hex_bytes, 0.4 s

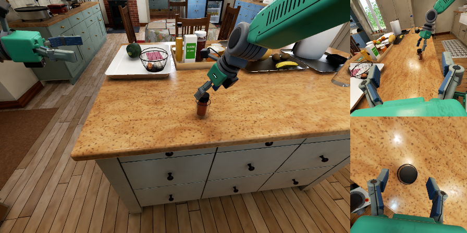R 117 305 466, -27 89 37, 80 -1 61, 80. L -251 133 412, 94 13 33, 33 -1 -94, 116. Camera 423, 0 68 74, 100 0 0

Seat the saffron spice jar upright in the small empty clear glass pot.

7F67FB48D8008008005048008007FF800800800000
